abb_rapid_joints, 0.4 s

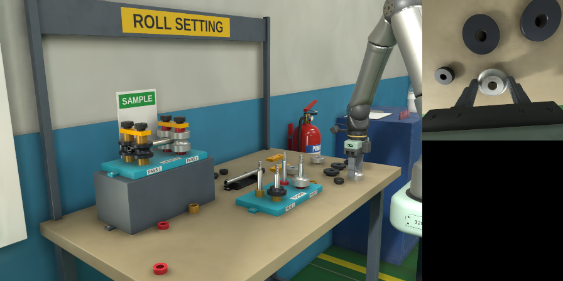R joints 120 22 -4 133 3 25 -37, -159 -304 875, 0 0 -100, -100 0 0, 57. Torso joints 519. Base. Camera 1135 193 1272, -72 -66 -20, -67 74 -3
MoveAbsJ [119.7,21.8,-3.9,132.9,3.3,25.4,-36.6], vmax, fine, tool0;
g_MoveTo 56.8;
Set_torso [518.9];
Set_base [0.0,0.0,0.0];

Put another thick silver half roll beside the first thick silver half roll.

MoveAbsJ [116.2,17.5,-4.6,132.5,2.6,30.2,-33.1], vmax, fine, tool0;
g_MoveTo 46.7;
Set_base [-0.1,0.0,0.0];
